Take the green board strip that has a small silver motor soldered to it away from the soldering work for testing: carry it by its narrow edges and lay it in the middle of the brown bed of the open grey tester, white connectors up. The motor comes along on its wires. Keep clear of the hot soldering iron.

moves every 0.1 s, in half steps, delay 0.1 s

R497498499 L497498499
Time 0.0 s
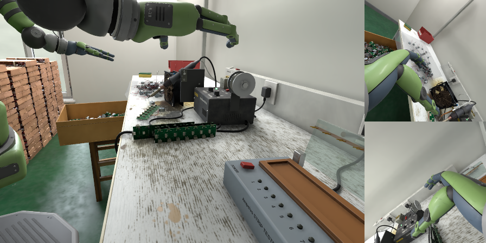C519 R508500367538531587592489463118t515472641i523610644m506610644e401419342 L423514488596529498501488401118t515527641i523390644m506390644e312424454

R496500500498498497500
R492506502494492494500
R484514509490486485500
R478520514484478479500
R471526518481472474500
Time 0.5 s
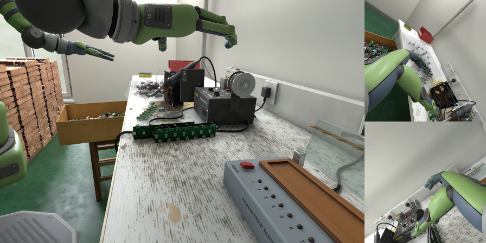C519 R507501368536532587593485467118t515472641i523610644m506610644e403419342 L423514488596529498501488401118t515527641i523390644m506390644e312424454

R469526519478470473500
R469526519478468473500
R470524521478468473500
R472522520480468472500
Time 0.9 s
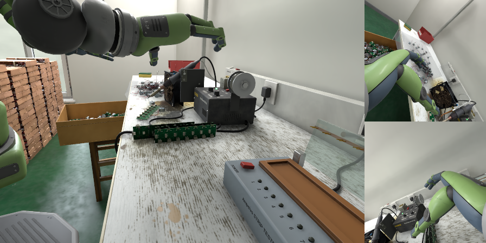C519 R502506371527538588594468485118t515472641i523610644m506610644e410420339 L423514488596529498501488401118t515527641i523390644m506390644e312424454

R473522522480470472500
R475520521480470472500
R478520522478470473500
R479518521477468471500
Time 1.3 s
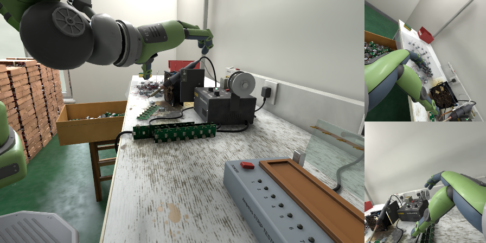C519 R497510375518546587587452507118t515472641i523610644m506610644e416422337 L423514488596529498501488401118t515527641i523390644m506390644e312424454

R481518520477468471500
R482516521478468473500
R483514523478470473500
R484512525478470473500
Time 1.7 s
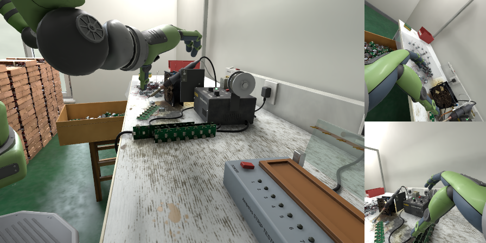C519 R494514378510555583575441530118t515472641i523610644m506610644e421423335 L423514488596529498501488401118t515527641i523390644m506390644e312424454

R482512526478470473500
R485512527478470473500
R486514528480470472500
R487514530479468470500
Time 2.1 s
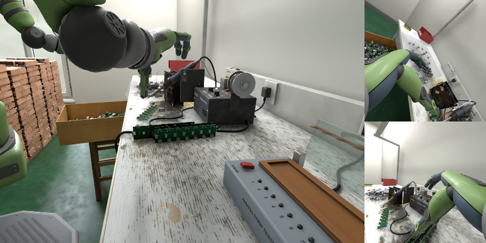C519 R491517382505564577557435550118t515472641i523610644m506610644e422424335 L423514488596529498501488401118t515527641i523390644m506390644e312424454

R489516534477468471500
R490516535477468471500
R491518537478470473500
R491518537478470473500
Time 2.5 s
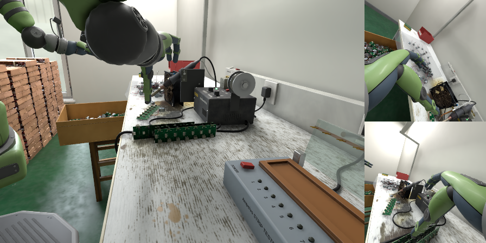C519 R489521387504573569535435567118t515472641i523610644m506610644e424424335 L423514488596529498501488401118t515527641i523390644m506390644e312424454

R492520539478470473500
R491518542478470473500
R490518544480470472500
R489516545479470470500
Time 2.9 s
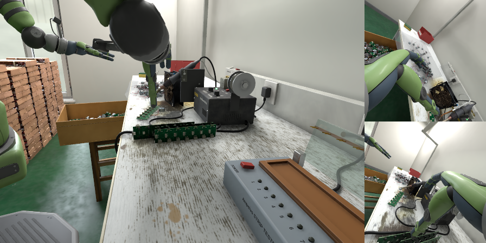C519 R488525393504580559511441580118t515472641i523610644m506610644e425425336 L423514488596529498501488401118t515527641i523390644m506390644e312424454

R489516547479470470500
R489514547477470471500
R490514549478470473500
R489514550478470473500
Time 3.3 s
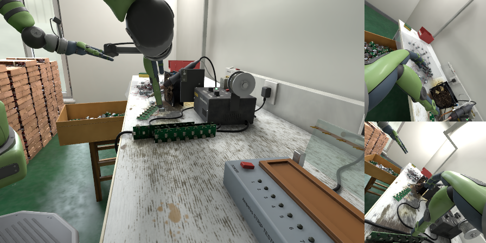C519 R487529401509586550487451586118t515472641i523610644m506610644e426425337 L423514488596529498501488401118t515527641i523390644m506390644e312424454

R487516551478470473500
R487516551477470471500
R489518550477470471500
R490522549480470472500
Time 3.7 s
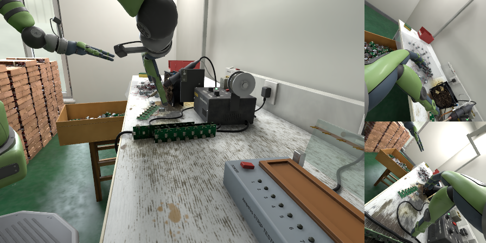C519 R485532409515590540464467587118t515472641i523610644m506610644e427425338 L423514488596529498501488401118t515527641i523390644m506390644e312424454

R491526546480470472500
R490530544478470473500
R492532543477470471500
R492534543477470471500
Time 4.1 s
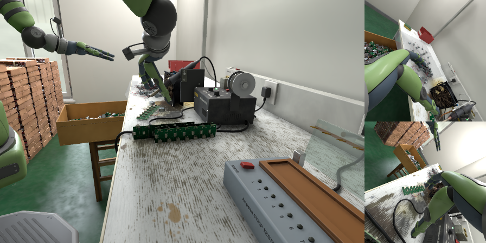C519 R485537417524592532444485582118t515472641i523610644m506610644e430426340 L423514488596529498501488401118t515527641i523390644m506390644e312424454

R492536543480470472500
R491532537482472476500
R491526530485478481500
R494516517490486487500
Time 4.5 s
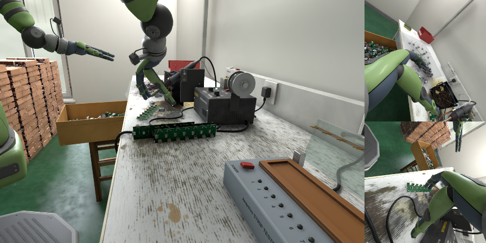C519 R484543424533591526430505571118t515472641i523610644m506610644e436428343 L423514488596529498501488401118t515527641i523390644m506390644e312424454

R496508509
hold
hold
hold
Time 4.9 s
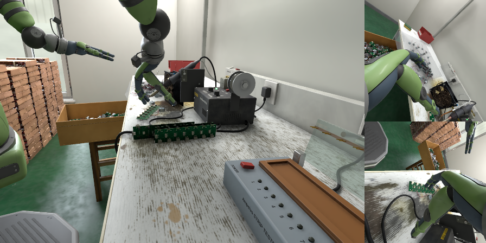C519 R484546427537590524426512566118t515472641i523610644m506610644e438429344 L423514488596529498501488401118t515527641i523390644m506390644e312424454

hold
hold
R496496497
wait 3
Rt502501501
Rt499504501
Rt495504501
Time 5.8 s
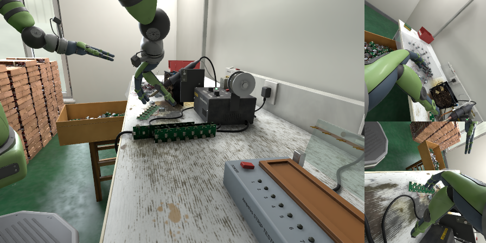C519 R483545426537590524426512566118t516473641i523610644m506610644e438429344 L423514488596529498501488401118t515527641i523390644m506390644e311424454

Rt492504501
Rt493504501
hold
Rt499503501
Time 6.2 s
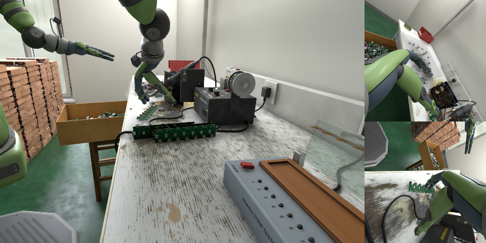C519 R483545426537590524426512566116t508479643i523610644m506610644e438429344 L423514488596529498501488401118t515527641i523390644m506390644e312424454

Rt500503501
Rt500503501
Rt500503501
Rt500503501
Rt500503501
Rt500503500
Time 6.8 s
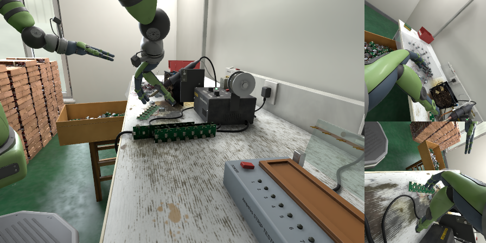C519 R483545426537590524426512566111t507484644i523610644m506610644e438429344 L423514488596529498501488401118t515527641i523390644m506390644e311424454

Rt501503500
Rt506495499
Rt505502502
Rt501503501
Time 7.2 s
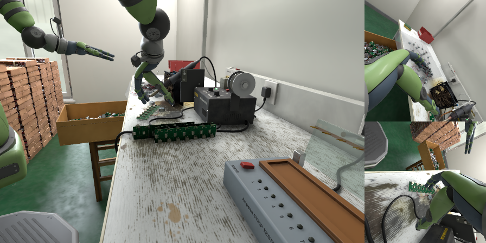C519 R483545426537590524426512566109t509486645i523610644m506610644e438429344 L423514488596529498501488401118t515527641i523390644m506390644e311424454

Rt496503501
Rt496503501
Rt498503501
hold
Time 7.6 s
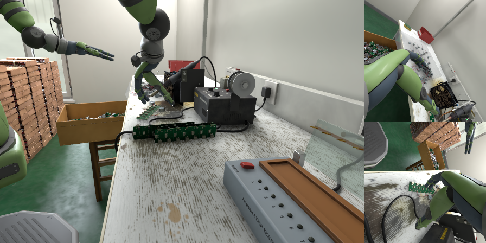C519 R483545426537590524426512566107t509488646i523610644m506610644e438429344 L423514488596529498501488401118t515527641i523390644m506390644e311424454

Rt500504500
Rt500504500
Rt500503501
Rt500503501
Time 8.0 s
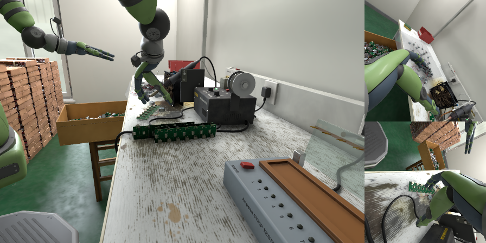C519 R483545426537590524426512566101t509494646i523610644m506610644e438429344 L423514488596529498501488401118t515527641i523390644m506390644e311424454

hold
Rt501503501
Rt501503501
Rt501504501
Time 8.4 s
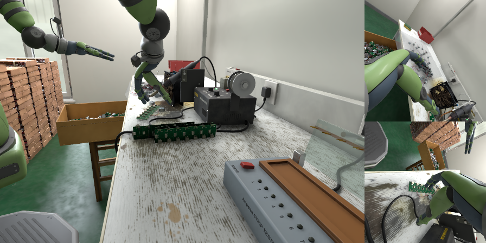C519 R483545426537590524426512566098t509497648i523610644m506610644e438429344 L423514488596529498501488401118t515527641i523390644m506390644e311424454

R497506499t501506500
R498514497t501506500
R498528492
R500538491t500504501
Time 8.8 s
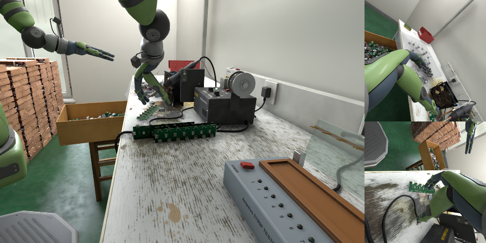C519 R483546426537590524426512566091t510504648i523610644m506610644e439429344 L423514488596529498501488401118t515527641i523390644m506390644e311424454

R498540492
R499534494497500499500t500504501
R497524495t501505501e521512497
R496514497t501506500
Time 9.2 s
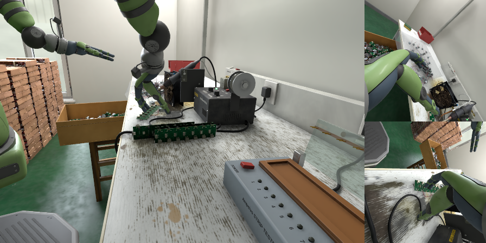C519 R484553425537590524426512566087t510508649i523610644m506610644e443431345 L423514488596529498501488401118t515527641i523390644m506390644e311424454

R490506499t501506500
R483502498t501507500
R470500499t501505501
R460500497t501505501
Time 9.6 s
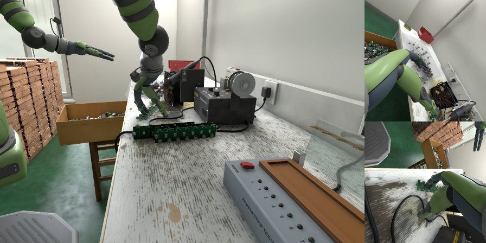C519 R482555425537590523426513566080t512515650i523610644m506610644e444432344 L423514488596529498501488401118t515527641i523390644m506390644e312424454

R453498501t501505500i501501500
R453498506t501506500i502501500
R454498512i503501500
R455500518t501504500
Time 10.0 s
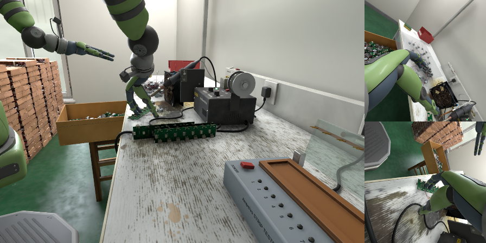C519 R476555425537590523426513566073t513522650i523611644m506610644e441430344 L423514488596529498501488401118t515527641i523390644m506390644e312424454

R455500523t501504499i502500500
R459500525t501504499i501500500
R461500524t501506499i499500500
R462500521t502510498
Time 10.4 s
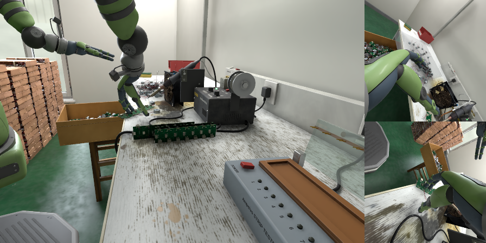C519 R468555428537590524426513566069t514526649i524610644m506610644e440430345 L423514488596529498501488401118t515527641i523390644m506390644e312424454

R461500512t502511498i498500500
R463500503t502513498
R472498495t502515497i500501499
R477498492t502512497
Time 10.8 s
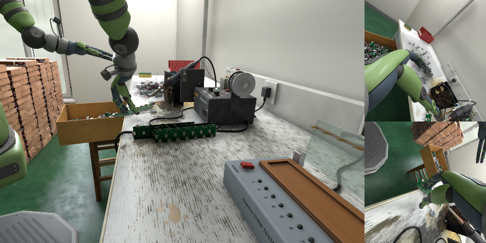C519 R462555431537590523426513566056t516539647i522610644m506610644e439429345 L423514488596529498501488401118t515527641i523390644m506390644e312424454

R487494493i502501500
R491490496501500502500
R493484499499502507500i501499501
R492484502496504514500
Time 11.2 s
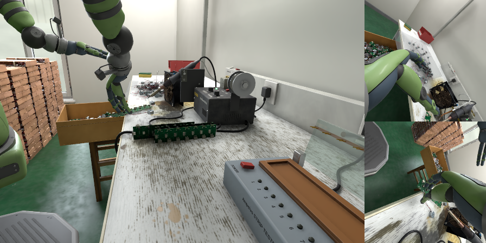C519 R459555430537590523426513566045t518551645i524611643m506610644e437428345 L423514488596529498501488401118t515527641i523390644m506390644e312424454

R490488506492506523500
R486496508491508533500
R483502507487510539500
R482504505487510539500
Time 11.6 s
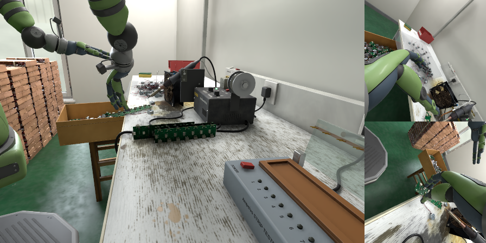C519 R457553430527594519427507568044t518551644i524610644m506610644e438428346 L423514488596529498501488401118t515527641i523390644m506390644e312424454

R482504505489508534500
R486504503491506525500
hold
R496500500498502505500
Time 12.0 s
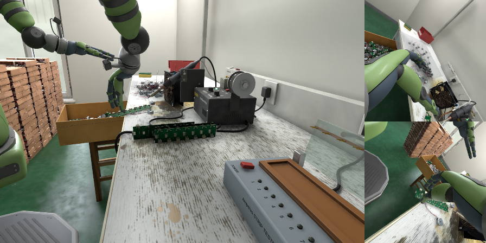C519 R453554431507599511430497572044t518551644i524610644m506610644e444432348 L423514488596529498501488401118t515527641i523390644m506390644e312424454

hold
hold
R497498499500500500500
hold
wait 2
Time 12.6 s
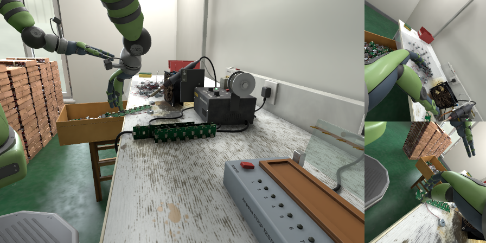C519 R453555431504599510431495572044t518551644i524610644m506610644e445432349 L423514488596529498501488401118t515527641i523390644m506390644e312424454

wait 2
R499502498501496506500
R503508496505494513500
R506518494509488525500
R510524492511486533500
R509526495510486531500
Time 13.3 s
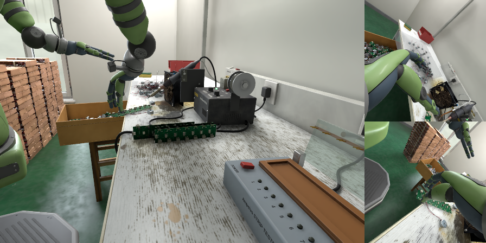C519 R453556431498599513429489570044t518551644i524610644m506610644e449435349 L423514488596529498501488401118t515527641i523390644m506390644e312424454

R505526497507490521500
R500524500504494511500
R497520504
R495516507
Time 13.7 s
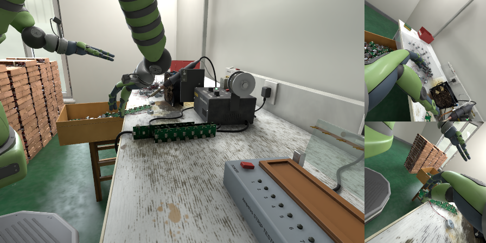C519 R453560430482597517427475564044t518551644i524610644m506610644e459442350 L423514488596529498501488401118t515527641i523390644m506390644e312424454

R493510513t500500501
R492504514t499497501
R492500514t499498501
R496498509t499500500
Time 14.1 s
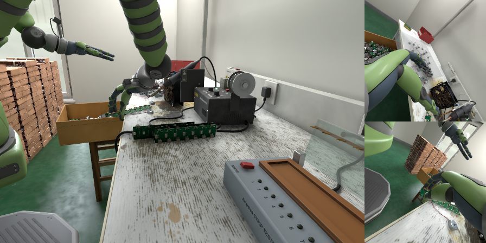C519 R453563432481597517427474564044t518551645i524610644m506610644e462445352 L423514488596529498501488401118t515527641i523390644m506390644e312424454

R499498507
hold
Rt501502499
Rt501503499
